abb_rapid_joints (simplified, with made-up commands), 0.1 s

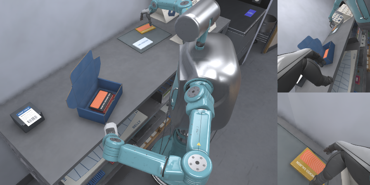R joints 75 88 -87 50 94 -39 8, 368 -802 76, -3 -2 -100, 71 -70 0, 96, tips 15 -12 123, 21 105 125, 4 106 125. L joints 58 90 -56 105 135 -59 -69, 408 352 163, 11 -23 -97, -35 90 -25, 45, tips 15 -16 125, 21 -77 125, 5 -77 125. Torso joints 328. Base. Camera 243 881 1040, 7 -68 -73, -99 -12 2
T_ROB_R: MoveAbsJ [75.2,88.1,-87.0,50.1,94.1,-39.4,8.5], v10, fine, tool0;
T_ROB_R: g_MoveTo 96.0;
T_ROB_R: Set_thumb [15.4,-11.7,123.0];
T_ROB_R: Set_index [21.4,104.7,124.6];
T_ROB_R: Set_middle [3.7,105.5,125.1];
T_ROB_L: MoveAbsJ [58.4,89.9,-56.1,105.3,135.3,-58.7,-68.5], v10, fine, tool0;
T_ROB_L: g_MoveTo 45.4;
T_ROB_L: Set_thumb [14.7,-16.3,124.7];
T_ROB_L: Set_index [20.7,-76.7,125.1];
T_ROB_L: Set_middle [4.6,-76.7,125.3];
Set_torso [328.2];
Set_base [0.0,0.0,0.0];

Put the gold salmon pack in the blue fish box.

T_ROB_R: MoveAbsJ [75.0,87.6,-87.2,49.6,93.9,-38.9,8.6], v30, fine, tool0;
T_ROB_R: Set_thumb [15.3,-11.2,123.3];
T_ROB_R: Set_index [21.4,105.2,124.3];
T_ROB_R: Set_middle [3.8,105.7,125.1];
T_ROB_L: g_MoveTo 45.2;
T_ROB_L: Set_thumb [14.1,-16.6,124.3];
T_ROB_L: Set_index [20.7,-76.7,125.0];
T_ROB_L: Set_middle [4.6,-76.9,125.4];
Set_base [0.1,0.2,0.0];
